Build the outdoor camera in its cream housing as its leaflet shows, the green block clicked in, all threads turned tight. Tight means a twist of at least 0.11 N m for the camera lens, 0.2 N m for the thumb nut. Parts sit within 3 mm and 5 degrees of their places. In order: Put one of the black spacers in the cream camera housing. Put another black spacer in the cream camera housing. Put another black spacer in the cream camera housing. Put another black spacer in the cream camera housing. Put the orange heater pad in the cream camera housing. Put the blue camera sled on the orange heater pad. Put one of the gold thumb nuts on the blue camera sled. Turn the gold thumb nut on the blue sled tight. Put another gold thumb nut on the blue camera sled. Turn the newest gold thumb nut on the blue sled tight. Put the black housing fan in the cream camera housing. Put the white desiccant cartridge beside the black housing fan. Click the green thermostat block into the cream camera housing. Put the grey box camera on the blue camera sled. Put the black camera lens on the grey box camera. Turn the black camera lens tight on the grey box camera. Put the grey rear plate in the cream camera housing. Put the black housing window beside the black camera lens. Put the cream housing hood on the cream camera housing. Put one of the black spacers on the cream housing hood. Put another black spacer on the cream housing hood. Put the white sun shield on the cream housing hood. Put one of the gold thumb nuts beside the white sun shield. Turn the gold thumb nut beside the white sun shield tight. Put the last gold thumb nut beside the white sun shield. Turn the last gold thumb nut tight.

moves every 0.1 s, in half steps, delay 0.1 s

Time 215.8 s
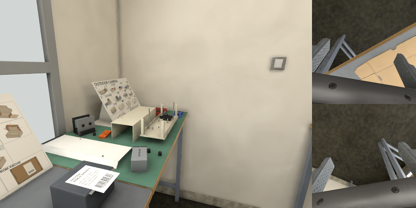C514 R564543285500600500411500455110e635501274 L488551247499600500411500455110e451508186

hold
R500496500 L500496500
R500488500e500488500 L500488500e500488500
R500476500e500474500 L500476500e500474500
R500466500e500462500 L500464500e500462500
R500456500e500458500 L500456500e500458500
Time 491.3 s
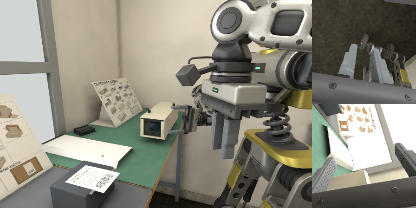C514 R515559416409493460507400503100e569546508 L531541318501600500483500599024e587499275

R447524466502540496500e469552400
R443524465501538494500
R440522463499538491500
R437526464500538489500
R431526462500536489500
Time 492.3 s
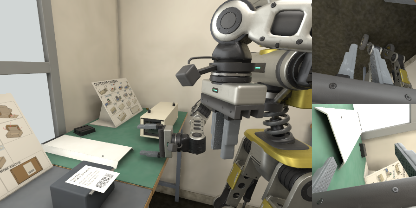C514 R482574397404508526492400502100e558560451 L531541318501600500483500599024e587499275

R482508492499506497500
R493502497
hold
hold
R488500503
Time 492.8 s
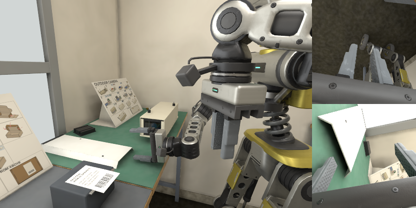C514 R478576394406512531489401504100e557558443 L531541318501600500483500599024e587499275

R475502507
R467502510
R467504510
R467504510
R470504509
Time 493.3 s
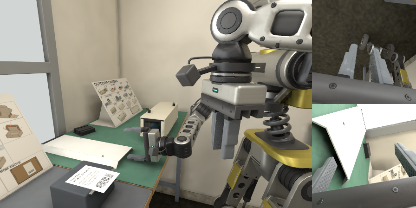C514 R471576396406511531489401504100e555557442 L531541318501600500483500599024e587499275

R470504509
R470504509
R472502510
R477502508
R487502505
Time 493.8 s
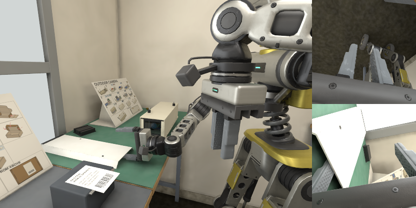C514 R463577399406511531489401504100e553554441 L531541318501600500483500599024e587499275

hold
hold
R500500500501500498480
hold
hold
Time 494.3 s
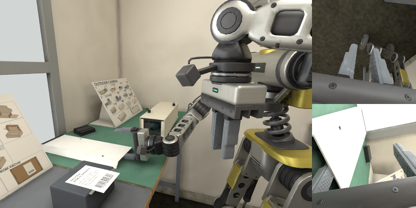C514 R462577399406512531489401504095e552553441 L531541318501600500483500599024e587499275

R500498500
R500498500499500502480
Re495496502
R500500500500500500500
R500498500
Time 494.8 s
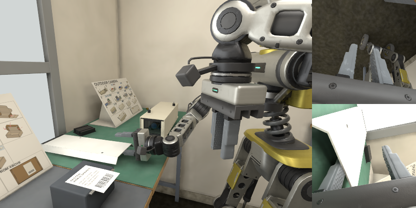C514 R462577399406512531489401504060e552553441 L531541318501600500483500599024e587499275

hold
R500498500500500500480
hold
R500500500500500500479
hold
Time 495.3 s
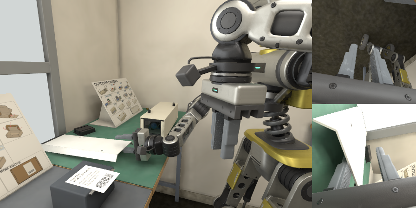C514 R462577399406512531489401504026e552553441 L531541318501600500483500599024e587499275

hold
R500498500500500500480
hold
hold
hold
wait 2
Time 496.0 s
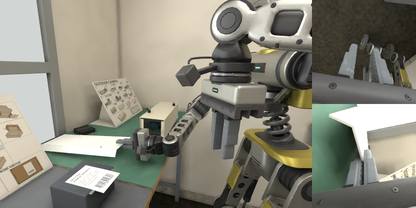C514 R462577399406512531489401504003e552553441 L531541318501600500483500599024e587499275

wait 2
R501494498501500503500
R501488498501500507500
R501482498504500510500
R500478500505500513500
R500478500506500516500
R500478500506500518500
R500480500506500518500
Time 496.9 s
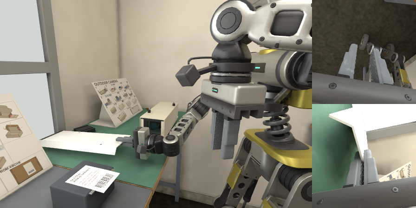C514 R462574399405507532493400502003e551553441 L531541318501600500483500599024e587499275

R502482501504500515500
R502488501503500512500
hold
hold
hold
